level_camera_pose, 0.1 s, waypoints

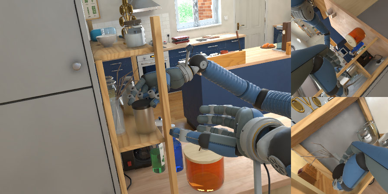R -56 355 940, -46 38 -80, -86 2 50, 49, tips 25 25 198, 26 128 200, 11 72 101, -19 68 90. L 87 336 626, -76 6 64, -63 -29 -72, 104, tips 27 -10 198, 37 -140 200, 7 -140 200, -22 -142 194. Camera 480, -4 34 94, 99 13 0
R486589485454538420414502550049t500500500i500500500m500500500r500500500 L522584407424506564437471428104t500500500i500500500m500500500r500500500

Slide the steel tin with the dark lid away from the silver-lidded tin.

R487588483464538415408501540034t502522497i502478498 L522584410424506565435484426104m500499500
